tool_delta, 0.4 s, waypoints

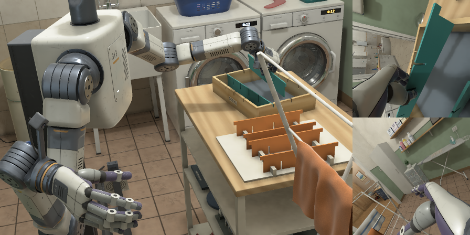R -123 502 736, 94 27 20, 22 -4 -97, 96, tips 15 -12 123, 21 106 124, 4 106 125, -13 107 122, -28 104 102. L 303 736 1852, -14 82 55, -99 -10 -10, 0, tips 15 -40 125, 21 -55 125, 4 -53 125, -12 -50 122, -27 -51 109. Base. Camera 851, -3 44 90, 100 8 0

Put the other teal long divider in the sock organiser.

R499500500 L519496528500500498501t499487496i499506498m500501500r500503499l500500500 B500501500
